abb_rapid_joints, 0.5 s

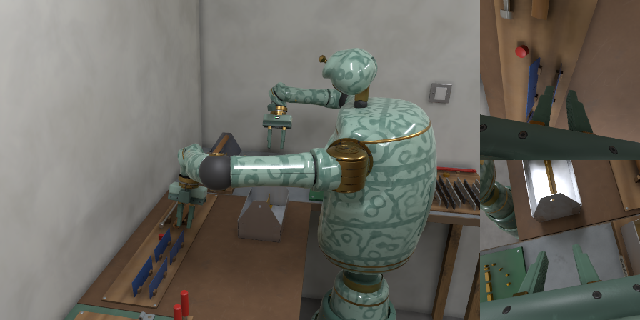R joints 79 76 -67 109 147 -104 -34, 403 -314 191, -9 47 -88, 99 17 -1, 38. L joints 97 28 -104 84 114 -103 10, 542 192 82, 5 22 -97, -98 -17 -9, 21. Torso joints 338. Base. Camera -59 1295 786, 33 -87 -37, -93 -36 1
T_ROB_R: MoveAbsJ [79.4,76.2,-67.2,109.2,147.0,-104.0,-34.3], vmax, fine, tool0;
T_ROB_R: g_MoveTo 38.4;
T_ROB_L: MoveAbsJ [96.7,27.9,-103.9,84.2,114.0,-102.8,10.2], vmax, fine, tool0;
T_ROB_L: g_MoveTo 21.2;
Set_torso [337.5];
Set_base [0.0,0.0,0.0];

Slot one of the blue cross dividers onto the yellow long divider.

T_ROB_L: MoveAbsJ [95.4,27.9,-103.9,83.5,112.2,-101.6,9.5], vmax, fine, tool0;
Set_base [0.1,-0.1,0.0];
